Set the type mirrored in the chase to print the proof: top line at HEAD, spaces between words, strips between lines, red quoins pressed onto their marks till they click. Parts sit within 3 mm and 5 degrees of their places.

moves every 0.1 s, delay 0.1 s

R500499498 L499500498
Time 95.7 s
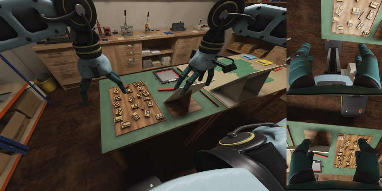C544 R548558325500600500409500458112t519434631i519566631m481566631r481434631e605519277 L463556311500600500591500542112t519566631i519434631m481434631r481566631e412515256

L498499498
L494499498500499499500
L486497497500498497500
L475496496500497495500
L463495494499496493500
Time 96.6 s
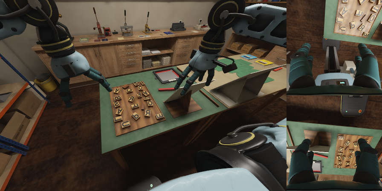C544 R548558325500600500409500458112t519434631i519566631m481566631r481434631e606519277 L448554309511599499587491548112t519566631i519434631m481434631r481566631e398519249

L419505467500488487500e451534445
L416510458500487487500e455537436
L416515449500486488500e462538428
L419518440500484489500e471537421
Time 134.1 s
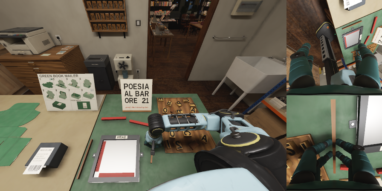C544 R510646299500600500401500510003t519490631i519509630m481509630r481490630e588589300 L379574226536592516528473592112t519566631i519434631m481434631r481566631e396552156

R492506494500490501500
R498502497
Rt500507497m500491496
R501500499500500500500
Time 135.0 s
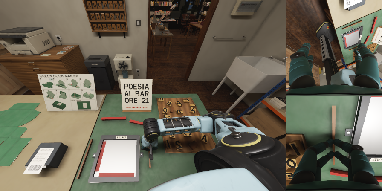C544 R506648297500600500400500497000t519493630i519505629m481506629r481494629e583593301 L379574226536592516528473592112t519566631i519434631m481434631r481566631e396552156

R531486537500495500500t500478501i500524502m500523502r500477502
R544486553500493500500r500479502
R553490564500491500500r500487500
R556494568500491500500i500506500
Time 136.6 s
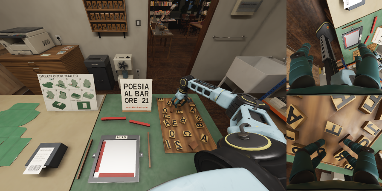C544 R569643375499600499408498461044t519470631i519530631m481530631r481470631e594572304 L379574226536592516528473592112t519566631i519434631m481434631r481566631e396552156

R513500516
hold
R501500501
hold
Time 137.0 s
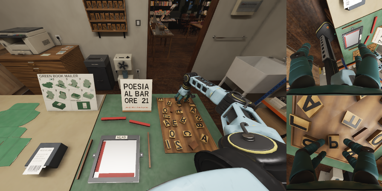C544 R576643383499600500410499457044t519470631i519530631m481530631r481470631e589574308 L379574226536592516528473592112t519566631i519434631m481434631r481566631e396552156

R500500499500500499500
R500500499
hold
R500505499
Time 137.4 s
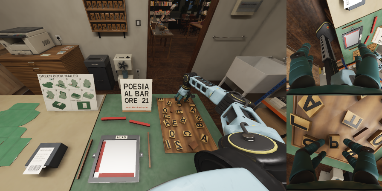C544 R576643383500600500410500457044t519470631i519530631m481530631r481470631e588574308 L379574226536592516528473592112t519566631i519434631m481434631r481566631e396552156

R501512499500501500500
R501518500
R501520500
R501519500
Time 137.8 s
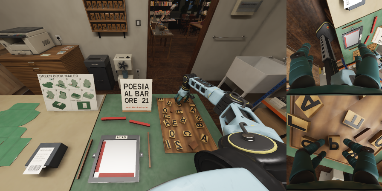C544 R576646383500600500409500457044t519470631i519530631m481530631r481470631e587575309 L379574226536592516528473592112t519566631i519434631m481434631r481566631e396552156

R500517499t500501500i500499500m500499500r500501500
R500514499t500505500i500495500m500495500r500505500
R500510499
R500506499t500505500i500495500m500495500r500505500
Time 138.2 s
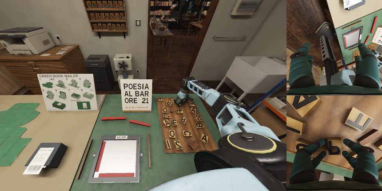C544 R576652383500600500409500458041t519471631i519529631m481529631r481471631e584578310 L379574226536592516528473592112t519566631i519434631m481434631r481566631e396552156

Rt500505500i500495500m500495500r500505500
R500501499t500505500i500495500m500495500r500505500
Rt500502499i500497499m500496499r500504499
Rt500505498i500491497m500490497r500509497
Rt500509497i500485495m500485495r500515495
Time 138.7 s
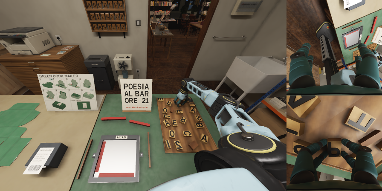C544 R576654383500600500409500458032t519476631i519524631m481524631r481476631e584578310 L379574226536592516528473592112t519566631i519434631m481434631r481566631e396552156

R500499499m500485495
R501493499i500486496
R501486499
R501478499
R499473498500501500500e511487498
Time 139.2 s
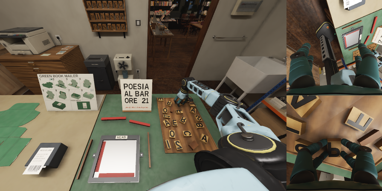C544 R576652383500600500409500458031t519476631i519524630m481523631r481476631e585578309 L379574226536592516528473592112t519566631i519434631m481434631r481566631e396552156

R492474493
R482477484500503500500
R464481469500504500500
R449483455500506500500
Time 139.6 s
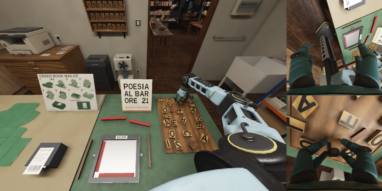C544 R573643380501600501409501459031t519476631i519524630m481523631r481476631e589574308 L379574226536592516528473592112t519566631i519434631m481434631r481566631e396552156

R438488445499507501500
R434493441499508501500
R432498441499508501500
R432500442499508501500
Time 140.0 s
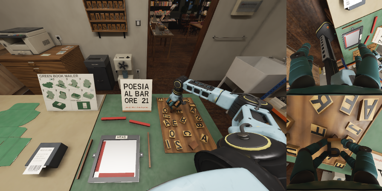C544 R553640364501600501406502467031t519476631i519524630m481523631r481476631e596571303 L379574226536592516528473592112t519566631i519434631m481434631r481566631e396552156

R432501442498508501500
R432500442498508501500e484516508
R432500441499508501500
R432499442499508501500
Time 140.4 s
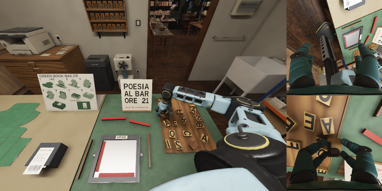C544 R530640345501600500403501476031t519476631i519524630m481523631r481476631e594574303 L379574226536592516528473592112t519566631i519434631m481434631r481566631e396552156

R432499442500508501500
R433500442499507501500
R433500442500507501500
R433500442499507501500
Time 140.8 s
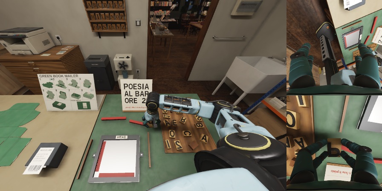C544 R508640326501600500401501485031t519476631i519524630m481523631r481476631e584583307 L379574226536592516528473592112t519566631i519434631m481434631r481566631e396552156

R433499443500508501500
R434499444500508501500
R437499446500508501500
R442499449500507501500
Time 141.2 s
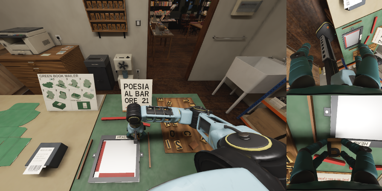C544 R485640308501600500400501494031t519476631i519524630m481523631r481476631e564594309 L379574226536592516528473592112t519566631i519434631m481434631r481566631e396552156

R455499460500505501500
R470499472500503501500
R485499485
hold
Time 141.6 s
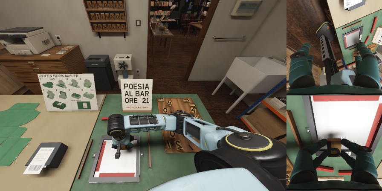C544 R471640295501600500400501499031t519476631i519524630m481523631r481476631e546600306 L379575226536592516528473592112t519566631i519434631m481434631r481566631e397552156

hold
hold
hold
R508503505
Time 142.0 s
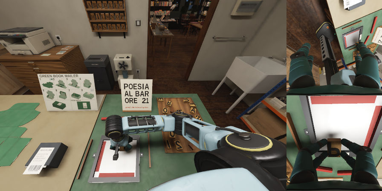C544 R469640294500600500400500500031t519476631i519524630m481523631r481476631e544600305 L379574226536592516528473592112t519566631i519434631m481434631r481566631e396552156

R516507511
R524515516
R526521517
R520524513500499500500
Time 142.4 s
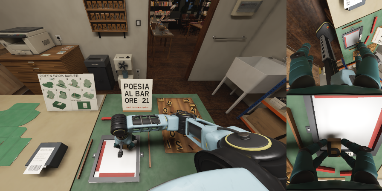C544 R474643298500600500400500499031t519476631i519524630m481523631r481476631e549600306 L379574226536592516528473592112t519566631i519434631m481434631r481566631e397552156

R512523507
R505520502
R502517500
R501513501
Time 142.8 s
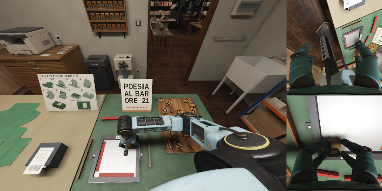C544 R478651301500600500400500499031t519476631i519524630m481523631r481476631e554600305 L379574226536592516528473592112t519566631i519434631m481434631r481566631e396552156

R501510503t500507498i500490497m500489497r500511497
Rt500502499i500497499m500496499r500504499
Rt500499500i500501500m500501500r500499500
Rt500498500i500502500m500502500r500498500
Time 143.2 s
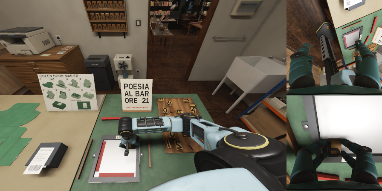C544 R478654301500600500400500499032t519476630i519524630m481524631r481476631e554601304 L379574226536592516528473592112t519566631i519434631m481434631r481566631e396552156

R501500500500500499500i500501500m500501500
R500498500500501491500t500497500i500502500m500502500r500498500
R498496499500501482500t500495500i500505500m500506500r500495500e464495505
R498494499500501476500e452487510
R499493499501500476500t500497500r500496500e453481513
